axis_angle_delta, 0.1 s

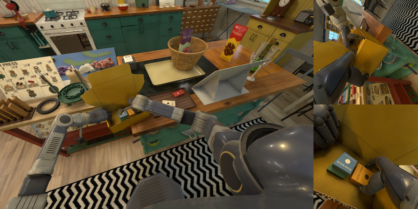R 574 -1 23, 7 2 -100, 97 24 7, 53, tips 16 11 125, 24 78 126, 6 78 125, -10 42 56, -22 42 51. L 550 171 23, 43 -12 -90, -8 98 -18, 4, tips 11 -37 121, 21 -56 124, 5 -55 126, -13 -55 122, -29 -56 110. Base. Head -17 51. Camera 107 -21 637, 60 -18 -78, -29 -96 0

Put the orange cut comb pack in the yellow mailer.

right position: 0.0 0.0 0.0; gripper: 3.8; thumb: 0.0 0.9 -0.1; index: 0.0 -0.5 -0.1; middle: 0.0 -0.5 -0.1; ring: 0.0 0.0 0.0; little: 0.1 -0.1 0.1
left position: 0.0 0.0 0.0; rotation: -0.92 -0.38 0.09 0.2; gripper: 0.0; thumb: 0.0 -2.1 -0.9; index: 0.0 1.2 -0.5; middle: 0.0 0.7 -0.3; ring: 0.0 0.3 -0.1; little: 0.1 0.3 -0.1
base: 0.0 0.0 0.0
